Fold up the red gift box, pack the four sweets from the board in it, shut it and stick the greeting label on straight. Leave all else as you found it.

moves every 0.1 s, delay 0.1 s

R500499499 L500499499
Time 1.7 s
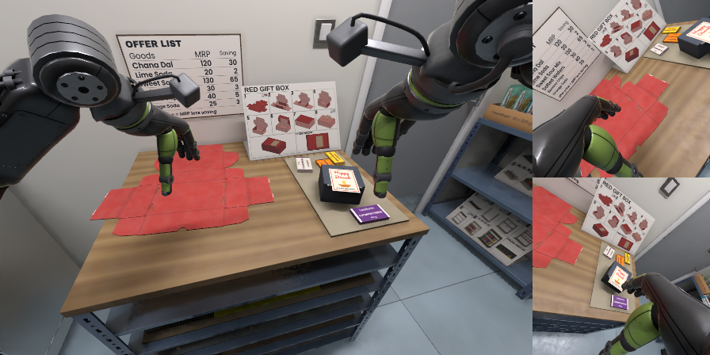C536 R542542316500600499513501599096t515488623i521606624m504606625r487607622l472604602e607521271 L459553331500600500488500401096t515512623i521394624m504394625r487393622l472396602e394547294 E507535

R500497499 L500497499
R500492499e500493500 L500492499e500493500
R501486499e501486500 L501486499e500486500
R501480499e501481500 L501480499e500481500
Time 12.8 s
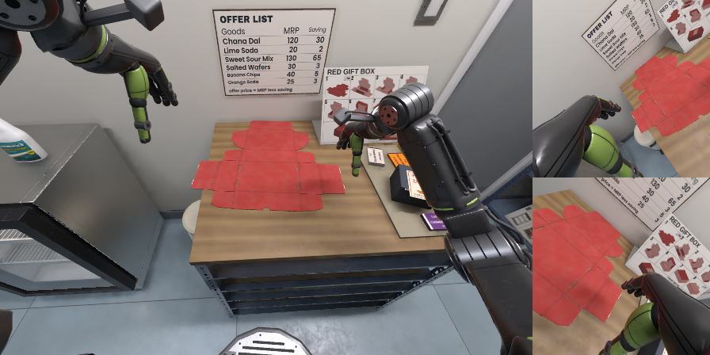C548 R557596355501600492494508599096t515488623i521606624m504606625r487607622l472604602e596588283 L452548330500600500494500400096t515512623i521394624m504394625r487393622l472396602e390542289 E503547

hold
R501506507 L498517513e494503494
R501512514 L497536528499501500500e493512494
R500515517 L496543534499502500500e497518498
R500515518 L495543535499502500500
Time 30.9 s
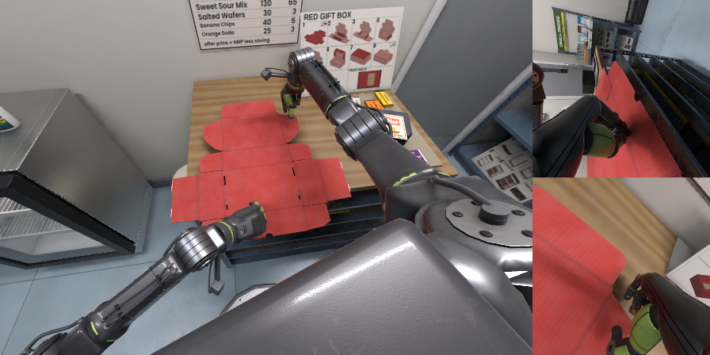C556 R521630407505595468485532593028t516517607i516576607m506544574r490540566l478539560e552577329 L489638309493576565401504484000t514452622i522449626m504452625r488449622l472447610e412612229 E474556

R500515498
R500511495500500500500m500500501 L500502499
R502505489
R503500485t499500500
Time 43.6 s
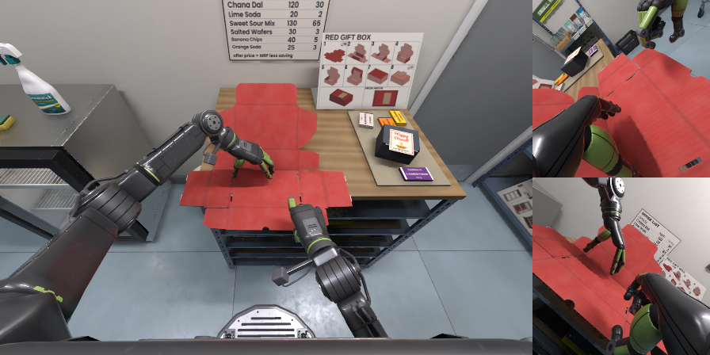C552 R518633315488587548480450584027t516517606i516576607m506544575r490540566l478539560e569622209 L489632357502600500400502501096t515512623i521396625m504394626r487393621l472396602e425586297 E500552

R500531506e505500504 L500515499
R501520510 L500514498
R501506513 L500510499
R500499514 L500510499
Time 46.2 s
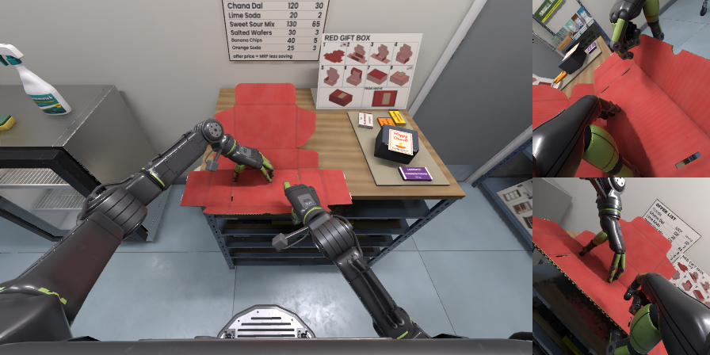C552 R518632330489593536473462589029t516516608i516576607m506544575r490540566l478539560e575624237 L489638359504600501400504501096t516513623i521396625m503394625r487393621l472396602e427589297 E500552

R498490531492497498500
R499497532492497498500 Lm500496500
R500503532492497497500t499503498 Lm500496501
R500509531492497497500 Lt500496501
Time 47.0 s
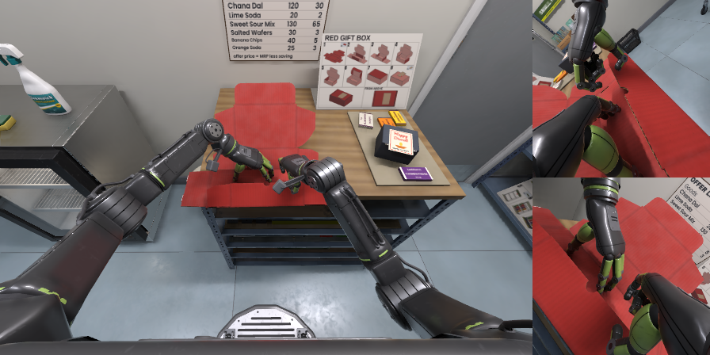C552 R517632351494599515463484592027t517518606i516576607m506544575r490540566l478539560e571618266 L489638359504600501400504500096t516512623i521396625m503393625r487393621l472396602e427589297 E500552

R502490482506503502500
R502491476507504502500 Lt499495501
R502495473507503502500t499499500 Lt498496500m501497500
R502500472507503503500 Lm501498500
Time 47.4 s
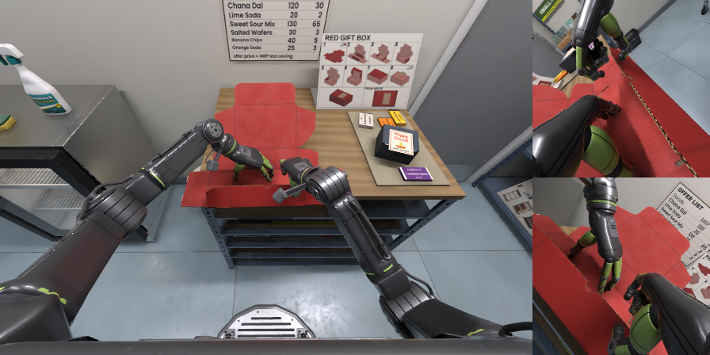C552 R518628344492597523467476591025t515520605i516576607m506544575r490540566l478539560e573620259 L489638359504600501400504500096t516512623i521396625m504393626r487393621l472396602e427589297 E500552

R502502473506503503500t500498500
R501490474505502502500 Lt498496501
R503476480t501499500 Lm501499501
R515476495499497499500
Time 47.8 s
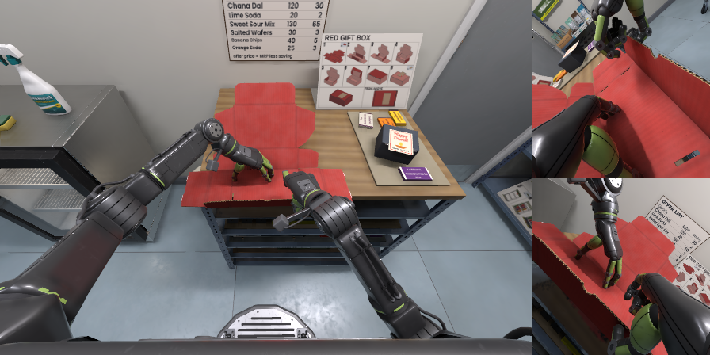C552 R518625332489594533471466589026t515518606i516576607m506544575r490540566l478539560e574623244 L489638359503600501400503500096t516512622i521396625m504392625r487393621l472396602e427589297 E500552

R528483512497492498500t501499500e534485523 Lt498495501m502499501
R538490524496488498500
R543494530496487498500
R545494531497487498500 Lm502500502
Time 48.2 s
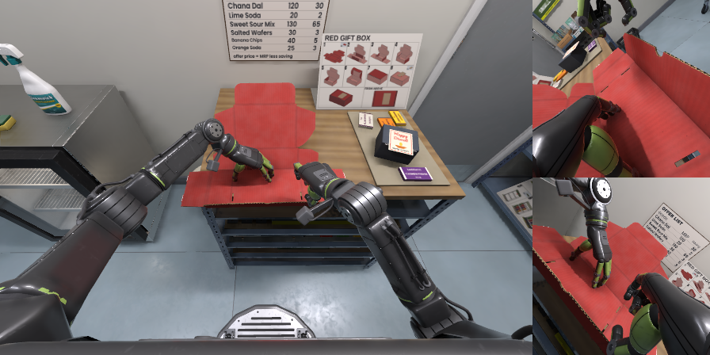C552 R528618335489595529461469587027t516518606i516576607m506544575r490540566l478539560e587618251 L489638359503600501400503500096t516512622i521396625m504392625r487393621l472396602e427589297 E500552

R544495531497487498500
R542499532496486498500 Lt497495501m501501502
R539504534496485498500
R536510537496485497500e504481528
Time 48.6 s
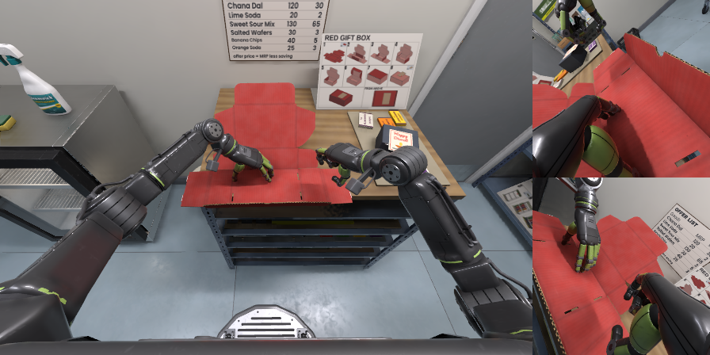C552 R547616348487597521443476578027t516518606i516576607m506544575r490540566l478539560e603604260 L489638359504600501400504499096t516512622i521396625m504393625r487393621l472396602e426589297 E500552

R533515537496484497500 Lt496495501
R531516536496484497500
R530514535496485497500 Lm501501501
R518509523497490498500 Lt496494501
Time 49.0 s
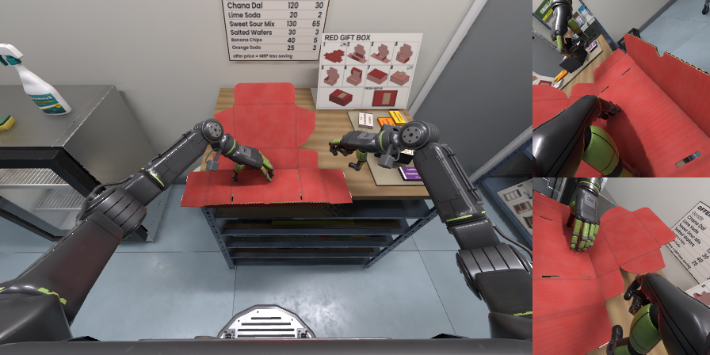C552 R563622364488599511425483564027t516518606i516576607m506544575r490540566l478539560e602596274 L489638359504600501400504499096t516513622i521396625m504393625r487393621l472396602e426589297 E500552

R507504508
Lt495494501
hold
hold
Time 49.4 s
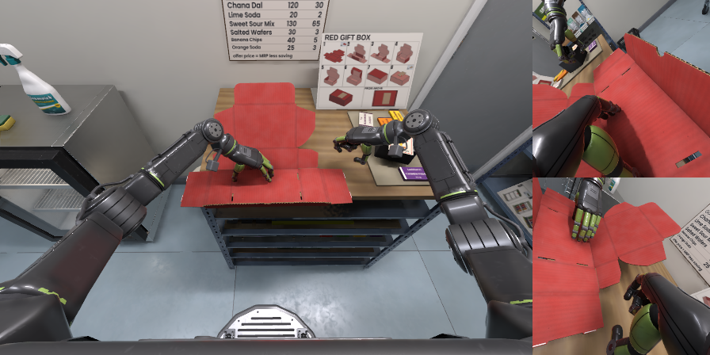C552 R568624369488599508419486557027t516518606i516576607m506544575r490540566l478539560e599592281 L489638359504600501400504499096t516513622i521396625m504393625r487393621l472396602e426589297 E500552

hold
hold
R499500500 Lt495494501
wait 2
Lt494494501
hold
Rt506502502i500504502m500500501 Lm501502502
Rt529517504i500521508m499503520r500499508l501500501
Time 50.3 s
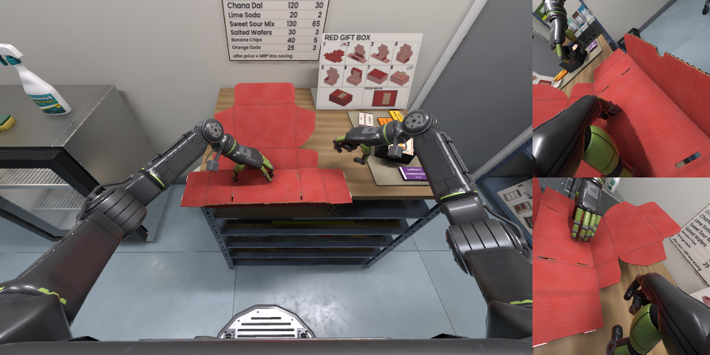C552 R568625369489599508419486558027t516518606i516576607m506544575r490540566l478539560e599592281 L489638359504600501400504499096t516513622i521396625m504393625r487393621l472396602e426589297 E500552

Rt546537496i502544504m497531546r498512538l500499515
Rt545554481i507551494m498584540r494557553l492524541
Rt521561469i508538487m499601506r493600522l480568534
Rt494552469i508520488m501570483r495588491l481580506
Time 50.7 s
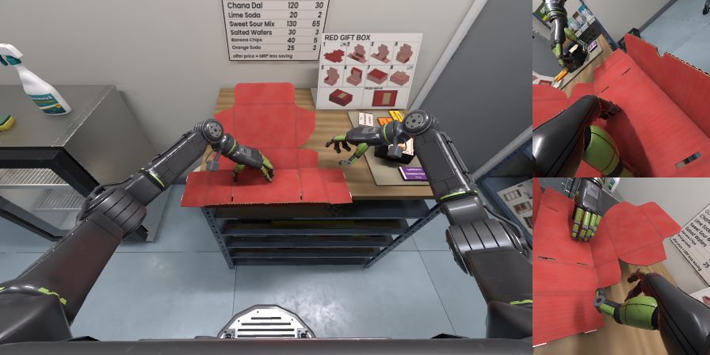C552 R568625369489599508419486558038t570562599i520628610m503602627r486574619l476550593e599592281 L489638359504600501400504499096t515513622i521396625m504393625r487393621l472396602e426589297 E500552

Rt487531480i505508492r499538486l489548491
Rt490511493i503502498m500507493r500507495
Rt495497507i502492507m500475515r501488508l500501500
Rt491487516i502485513m501418513r503442515l503480510 Lt494494500
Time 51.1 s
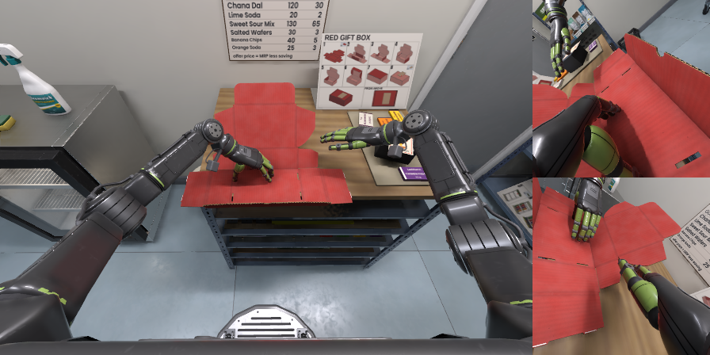C552 R568625369489599508419486558027t560602574i527640601m504648607r483636606l460614593e599592282 L489638359504600501400504499096t515513622i521396625m504393625r487393621l472396602e426589297 E500552

Rt483482518i502474518m501396473r506406485l512437502
Rt478483513m501426444r506421450l517426470
Rt482489507r504462444l512450453
Rt491494502i500494503l507487462 Lt493494501
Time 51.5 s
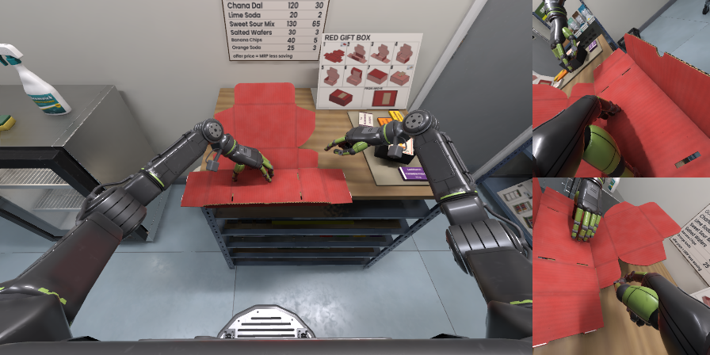C552 R568624369489599508419486558000t539583594i529614620m505540578r490538579l474540581e599592282 L489638359504600501400504499096t515512622i521396625m504393625r487393621l472396602e426589297 E500552

Rt497498499m500500493r500500491
Rt499498500m500501495r500501495l501501495 Lt493493501
Rt499498500m500501496
Rt500499500 Lt494493501m501502501
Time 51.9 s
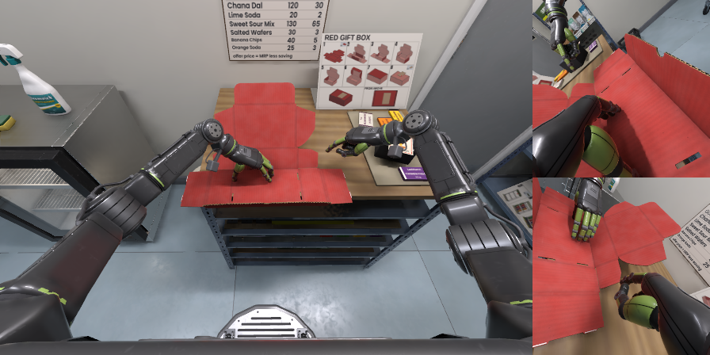C552 R568625369489599508419486558000t533579595i529610622m505540565r490537560l478537555e599592282 L489638359504600501400504499096t515513622i521396625m504394625r487393621l472396602e426589297 E500552

hold
hold
Rt499500500
Lt495494501
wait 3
Lm502502502
Lt496494500
hold
Lt496494501
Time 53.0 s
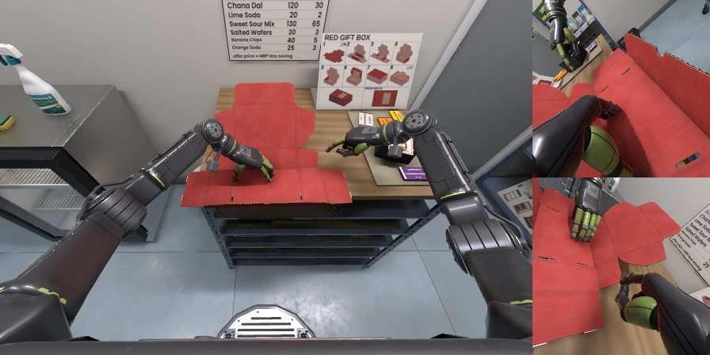C552 R568625369489599508419486558000t532578595i529610622m505540564r491537559l478537555e599592281 L489638359504600501400504499096t515513622i521396625m504393625r487393621l472396602e426589297 E500552

hold
Lt497495501
Lt497494501m501503503
hold
